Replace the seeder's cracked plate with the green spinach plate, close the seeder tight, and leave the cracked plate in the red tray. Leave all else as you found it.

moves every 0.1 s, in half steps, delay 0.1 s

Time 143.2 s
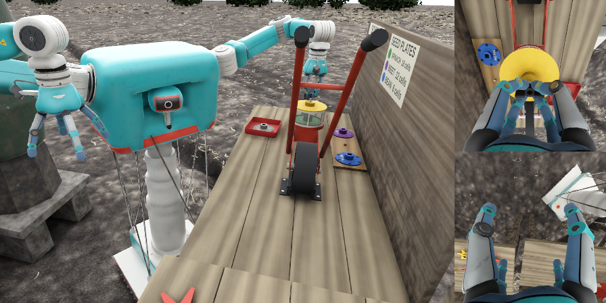C528 R415571390500600500578500562126t500427623i572500623m500572623r428500623e344531392 L577581513500600500415500448013t500511622i512500622m500485623r487500622e556531582

L499506504i486498492m498518490r516498491
L500504506i486497493m498518491r516498491
L500504506i486497493m498518491r516498491
L501504502i486497492m498518490r516497491
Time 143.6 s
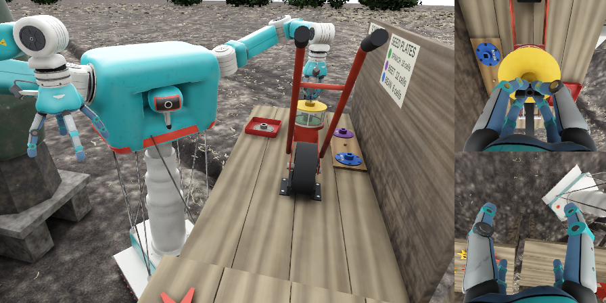C528 R415571390500600500578500562126t500427623i572500623m500572623r428500623e344531392 L577582514500600500415500448013t500511622i512500623m500485623r487500622e556531583

L500504500i486497492m498518490r516497491
L500506500i486497492m498518490r516497491
L498506501t500492496i486497492m498518490r516497491
L498504501i486497493m498518490r516497491
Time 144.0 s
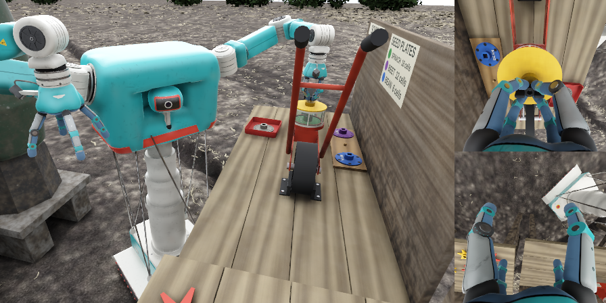C528 R415571390500600500578500562126t500427623i572500623m500572623r428500623e344531392 L577584514500600500415500448013t500512622i512500623m500485623r487500622e556531583

Li486497492m498518490r516497491
Li486497492m498518490r516497491
Li486497492m498518490r516497491
Li486497492m498518490r516497491
Lt500496498i493499497m499509496r508499496
L500500500t500499500i499500500m500501500r501500500
L501498497t500502500i501500500m500499500r499500500
L502498495t500503500i503500500m500497500r498500500
L506496492t500504499i504500499m500496499r497500499
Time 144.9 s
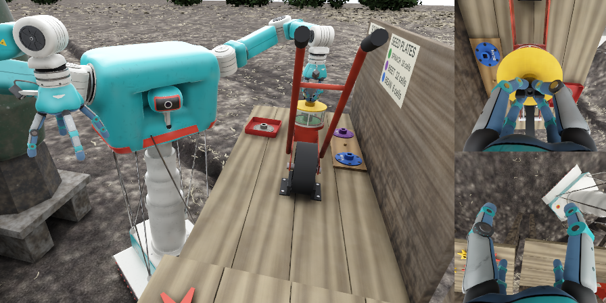C528 R415571390500600500578500562126t500427623i572500623m500572623r428500623e344531392 L577584514500600500415500448016t500513623i513500623m500484623r484500623e556532583

L507494491t500508500i509500500m500492499r493500499
L507492489t500516500i516500500m500483499r484500499
L507492489t500523501i523500501m500473499r474500498
L507492491t500520500i521500500m500473498r473500497
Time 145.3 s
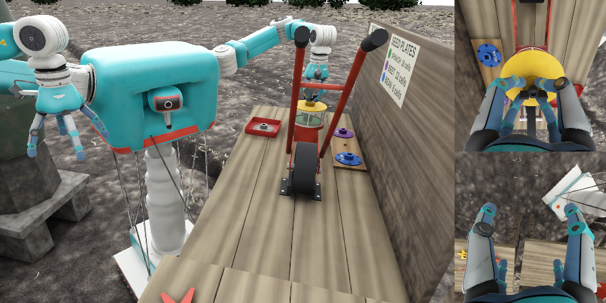C528 R415571390500600500578500562126t500427623i572500623m500572623r428500623e344531392 L579583512500600500415500448039t500525623i524500623m500473623r472500623e558532581

L506492492t500512500i514500500m500488500r487500500
L516494497499494498500m500499501r498500501
L537496508499484498500r504500501
L547498500500478500500r504500501
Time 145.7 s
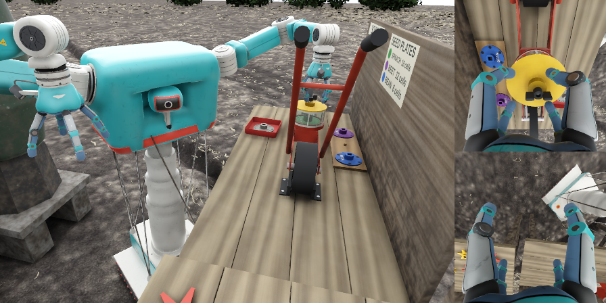C528 R415571390500600500578500562126t500427623i572500623m500572623r428500623e344531392 L582582510500600500416500445072t500541623i541500623m500456623r455500622e559532579

L546500475500474500500e521500463
L524500455500474500500
L490496453500476500500
L461496474500476500500
